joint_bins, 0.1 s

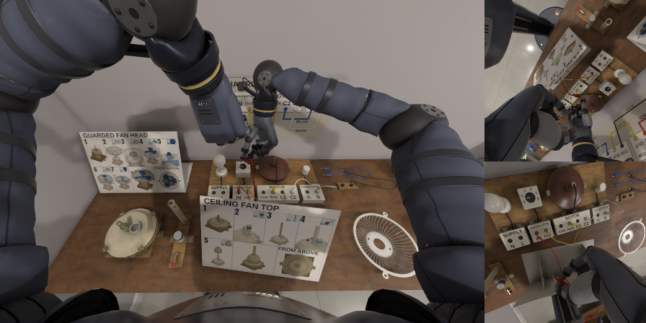R joints 90 22 -83 88 107 -101 122, 458 -13 344, -57 53 -63, 26 -61 -75, 0, tips 18 37 124, 18 58 127, 7 45 63, -10 43 56, -22 42 51. L joints 108 28 -67 122 102 -93 -97, 409 21 513, 78 -34 -53, 57 1 82, 14, tips 15 -26 125, 15 -68 125, 6 -43 74, -10 -40 66, -22 -39 59. Torso joints 807. Base. Head 0 50. Camera 127 0 715, 64 0 -76, 0 -100 0

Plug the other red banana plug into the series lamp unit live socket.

128 128 128 128 128 128 128 0 128 128 128 128 128 128 128 128 128 128 128 128 128 128 128 133 112 115 123 129 122 132 37 128 128 128 128 128 128 128 128 128 128 128 128 128 128 128 128 128 128 128 128 128
